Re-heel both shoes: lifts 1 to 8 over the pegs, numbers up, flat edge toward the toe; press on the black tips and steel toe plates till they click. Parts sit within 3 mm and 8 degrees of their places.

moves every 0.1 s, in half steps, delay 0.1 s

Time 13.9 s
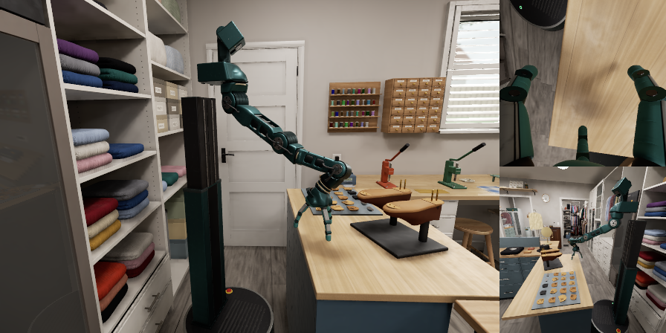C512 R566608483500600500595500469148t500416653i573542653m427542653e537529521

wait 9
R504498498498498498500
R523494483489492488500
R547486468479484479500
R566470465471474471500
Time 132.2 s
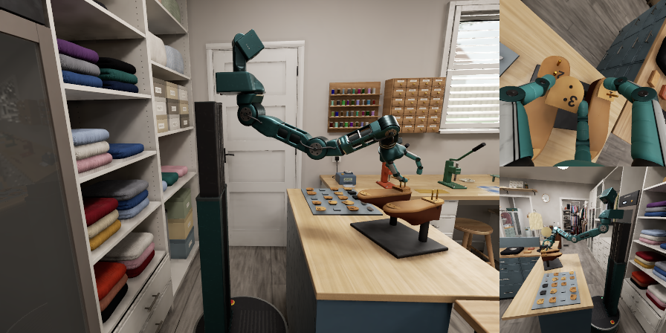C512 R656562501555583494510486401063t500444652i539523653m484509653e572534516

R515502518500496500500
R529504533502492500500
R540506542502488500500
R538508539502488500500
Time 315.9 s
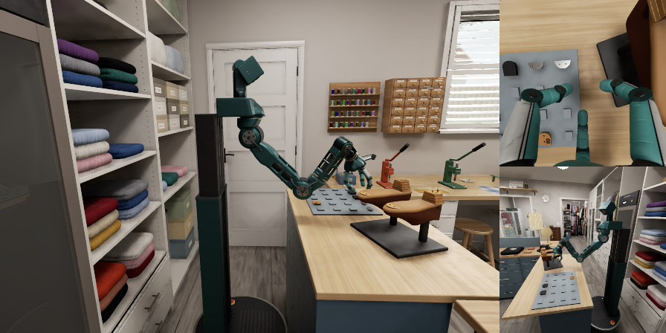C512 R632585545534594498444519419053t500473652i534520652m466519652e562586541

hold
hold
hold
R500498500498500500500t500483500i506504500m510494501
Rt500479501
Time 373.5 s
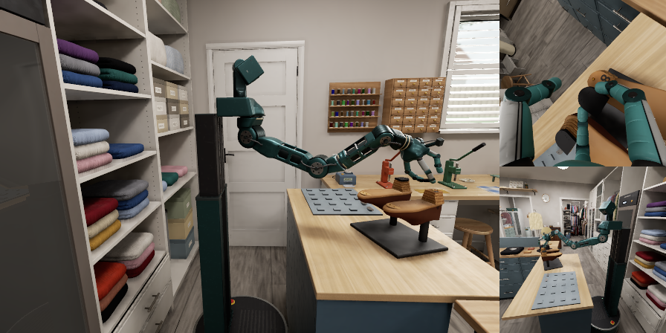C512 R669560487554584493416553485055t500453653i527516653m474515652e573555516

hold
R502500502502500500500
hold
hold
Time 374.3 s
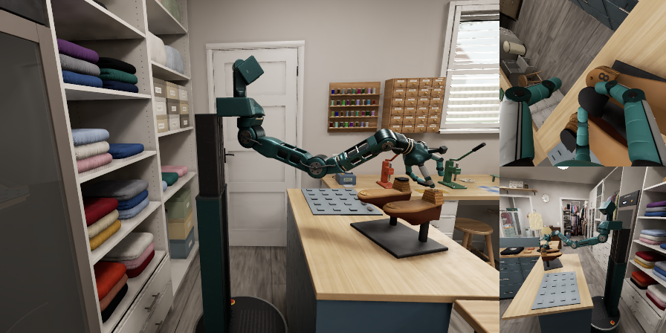C512 R670563484555584501417555493055t500453653i527516653m474515652e573552513

R513508476
R504508493
R500508500
R500508502
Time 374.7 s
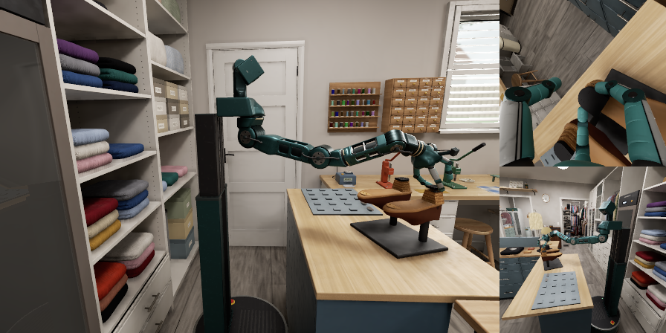C512 R673564479553585500416552489055t500453653i527516653m474515652e574543510

R500508502
R500508500
hold
R500502500
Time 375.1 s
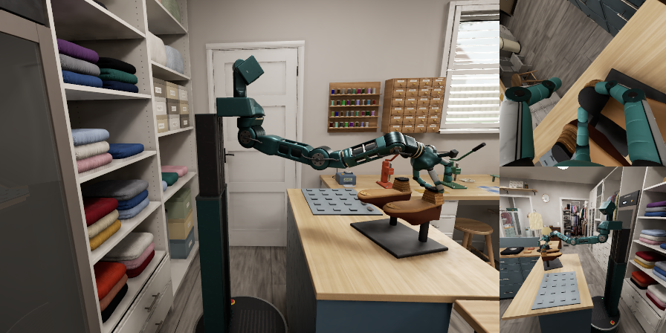C512 R673566479553585500416553489055t500453653i527516653m474515652e574544510

Ri497498499m501500501
Ri495497499m501499503
Rt500511499i501500499m493504501
Rt500519500i503502500m490506499
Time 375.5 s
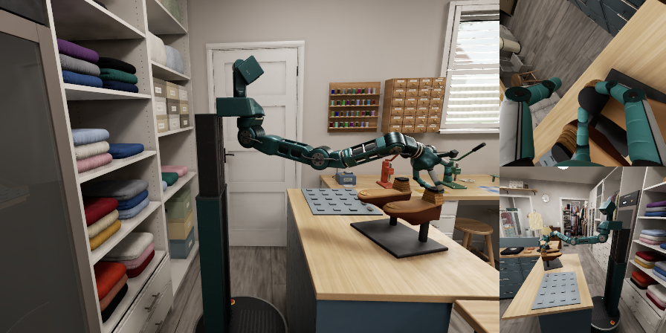C512 R673566479553585500416553489056t500453653i528516653m473516653e574544510

Ri506503499m493504497
Rt500510500i506504500m495503497
Ri503502500m501500499
Ri500500501m502499501
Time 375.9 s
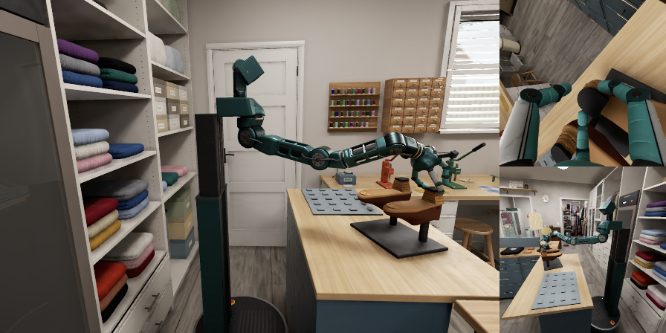C512 R673566479553585500416552489053t500471653i531518652m466520652e574544510

Ri499499500
Rm502499501
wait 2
R500480500
R498460500
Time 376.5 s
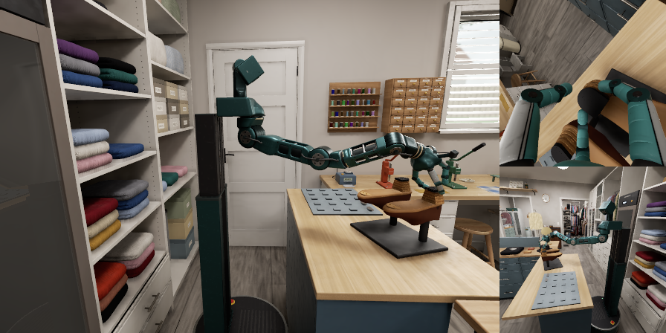C512 R673566479553585500416553489051t500472653i532518652m468519652e574544510

R495446497
R489450492
R491466492
hold
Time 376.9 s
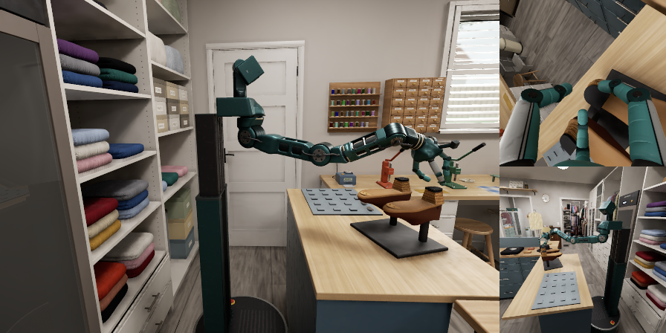C512 R672557478553585500416553489051t500472653i532518652m468519652e574539509

hold
hold
Rt500510500i491495500m509495500
Rt500511502i492496502m508496502
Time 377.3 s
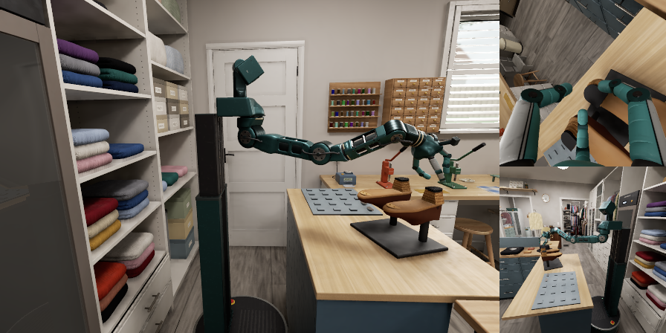C512 R672555478553585500416553489051t500472653i532518652m468519652e574538509

Rt500511501i492496502m508496502
Rt500512499i492496502m508496502
Ri492495501m508496501
Ri491495500m508495501
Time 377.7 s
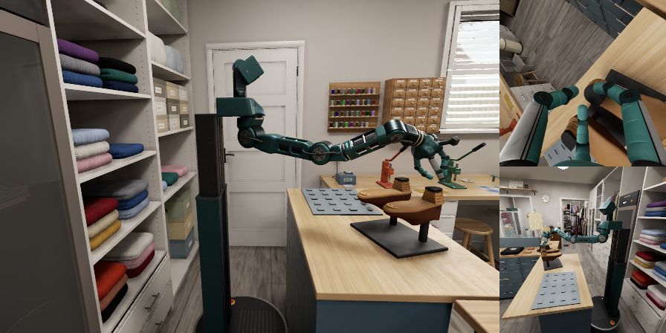C512 R672555478553585500416553489030t500485654i524514655m476514654e574538509

Ri489494498m510494499
Rt500501500i489493497m511494498
Rm510494498
hold
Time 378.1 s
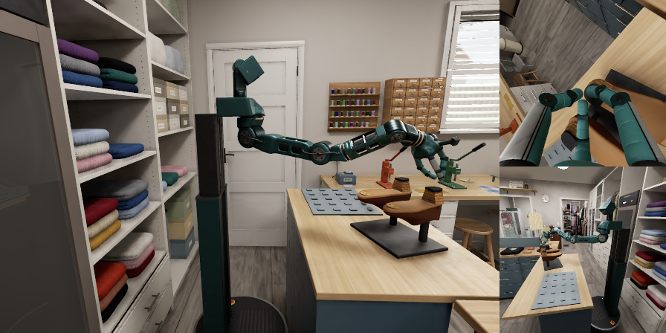C512 R672555478553585500416553489009t500491652i512507654m487508654e574538509

Rm503498499
hold
R500502500
R500516500
R500532500
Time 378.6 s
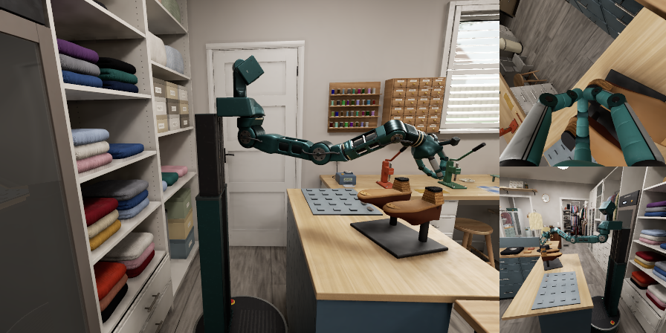C512 R672555478553585500416553489001t500491653i508505653m492505653e574539509

R502540500
R502540500
R500530502
R500520500
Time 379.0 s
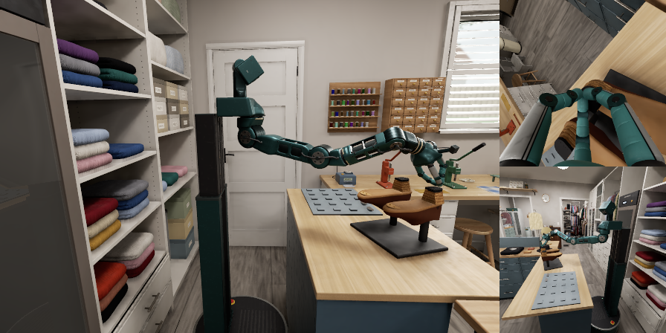C512 R672563478553585500416553489001t500491653i508505653m492505653e573543509

R500518500
R500524500i498499500
R500532500
R500538498i497498500m499501501
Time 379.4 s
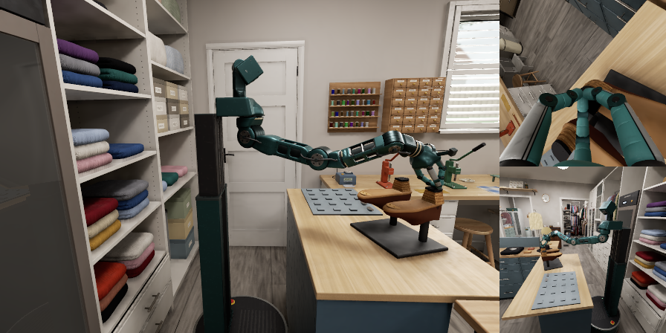C512 R672564478554584500417554489001t500491653i508505652m493504652e573545510

R500542498
R502546498i499499501m498501502
R502554498m497502503
R502558498
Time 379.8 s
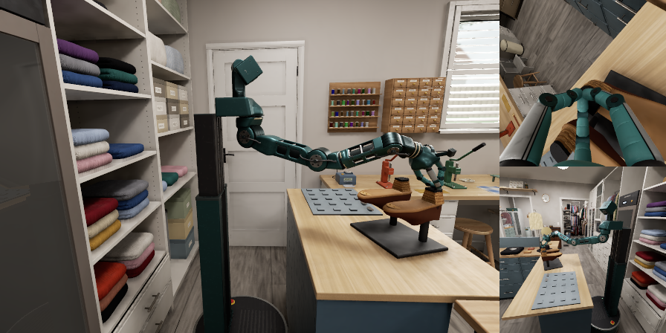C512 R672565478556583499417555488000t500491653i506504652m493504652e573546510

R504560499
hold
R504560499i501501500m498501501
Ri502501500
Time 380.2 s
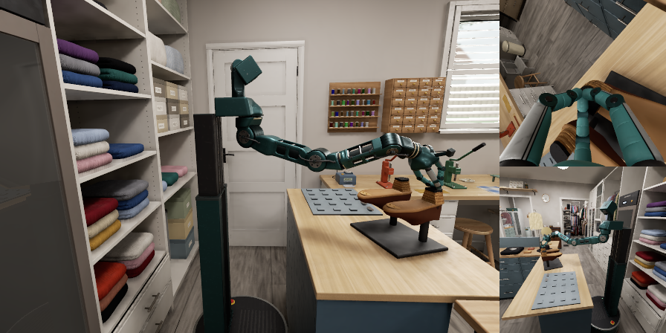C512 R672565478557582499418556488000t500491653i506504652m494504652e573547510

R504556499i503502500m497502501
R502536498m496502503
R502514498i503502503m495503504
R502492498i502501503m496502504
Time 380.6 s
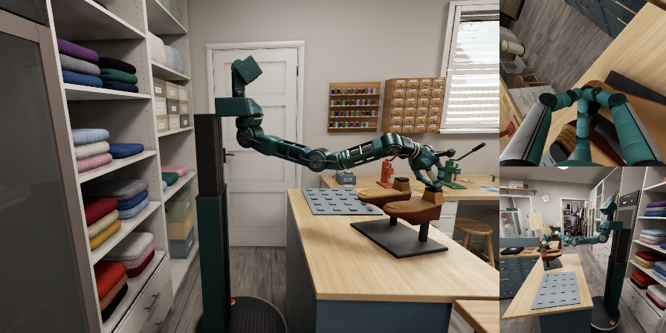C512 R672565478556583499417555488000t500491653i507504651m494504651e573546510

R502470498
R502452500i498499500m500500501
R498444502i498499499m502499499
R495464503m502499498
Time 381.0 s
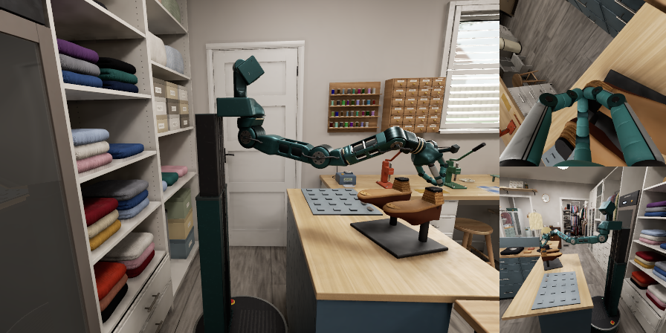C512 R672560477553585500416553489003t500491653i509505653m491505654e574541509

hold
R502500498
hold
hold
